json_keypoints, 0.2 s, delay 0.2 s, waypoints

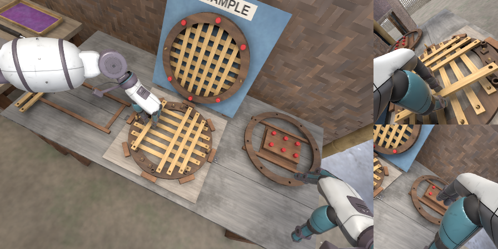R 553 -359 276, 0 0 -100, 100 0 0, 119, tips 21 -14 152, 30 130 154, 6 130 155. L 706 132 69, -1 -9 -100, 1 100 -9, 0, tips 29 -46 155, 32 -79 158, 7 -50 81. Base. Camera 386 -57 729, 48 7 -87, 37 -92 13
{"right": {"points": [553.4, -359.2, 396.5, 483.9, -359.2, 276.5, 622.9, -359.3, 276.5], "thumb": [21.3, -13.6, 151.9], "index": [29.9, 129.6, 153.6], "middle": [5.8, 130.3, 154.5]}, "left": {"points": [706.6, 142.8, 188.9, 705.9, 142.2, 68.5, 705.7, 122.3, 70.3], "thumb": [29.1, -46.2, 154.8], "index": [31.8, -78.6, 158.0], "middle": [7.3, -50.2, 80.5]}, "base": [0.0, 0.0, 0.000]}

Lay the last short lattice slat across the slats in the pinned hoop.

{"right": {"points": [553.7, -359.5, 396.8, 484.3, -359.4, 276.8, 623.3, -359.4, 276.9], "thumb": [21.2, -13.5, 151.9], "index": [30.0, 129.5, 153.6]}, "left": {"points": [707.8, 143.1, 180.4, 708.6, 142.3, 60.0, 708.9, 122.4, 61.8], "thumb": [30.4, -55.0, 152.4], "index": [30.8, -69.9, 155.6], "middle": [7.3, -50.3, 80.5]}, "base": [0.2, 0.2, 0.000]}
